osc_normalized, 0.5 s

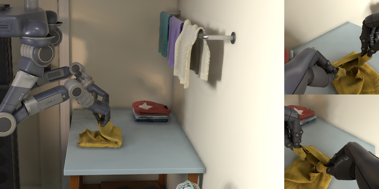R 328 -90 122, 2 36 -93, 98 16 8, 0, tips 14 42 125, 20 53 126, 4 51 126, -13 47 122, -27 49 109. L 328 30 122, 1 -36 -93, -98 18 -8, 0, tips 12 -43 124, 22 -47 125, 3 -52 127, -13 -47 122, -27 -49 110. Base. Camera 288 -1722 740, 13 95 -29, 99 -12 5

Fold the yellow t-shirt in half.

[-0.205, -0.004, -0.200, 0.067, -0.057, -0.096, 1.00, 0.000, 0.000, 0.000, 0.000, 0.000, 0.000, 0.000, 0.000, 0.000, 0.000, 0.000, 0.000, 0.000, 0.000, 0.000, -0.236, 0.000, -0.206, -0.069, -0.055, 0.095, 1.00, 0.000, 0.000, 0.000, 0.000, 0.000, 0.000, 0.000, 0.000, 0.000, 0.000, 0.000, 0.000, 0.000, 0.000, 0.000, 0.000, 0.000, 0.000]
